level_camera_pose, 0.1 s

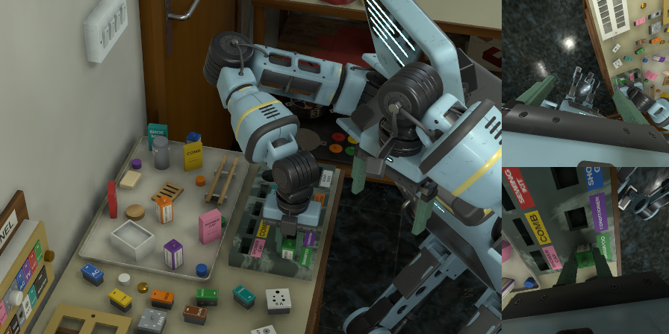R 114 1198 1162, 0 100 0, 98 0 -22, 29. L 234 822 890, -1 100 0, -68 -1 73, 110. Base. Camera 1255, 2 64 76, 100 -3 0
R529799540500600500598500478029 L559705473499600500432499573110 B500500500

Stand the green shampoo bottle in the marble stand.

R529800540500600500598500478039
